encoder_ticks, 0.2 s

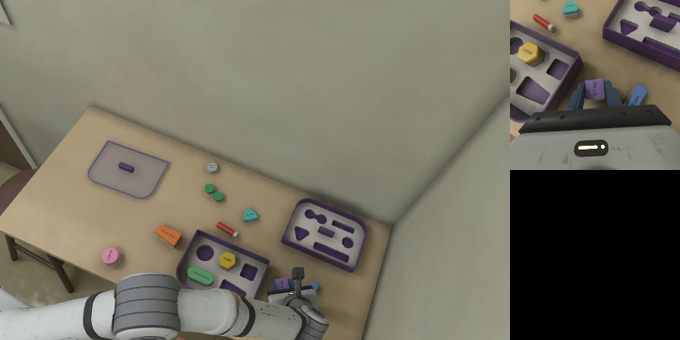R joints 57 52 81 -134 -60 -124, 513 -448 30, 50 38 -78, 61 -79 1, 36. Torso joints 505. Base. Camera 138 -457 1140, 49 18 -85, 47 -88 9
2701,2641,2975,526,1364,636,36,505,0,0,2048

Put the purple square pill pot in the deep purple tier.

2701,2618,2986,527,1364,654,26,505,0,0,2048
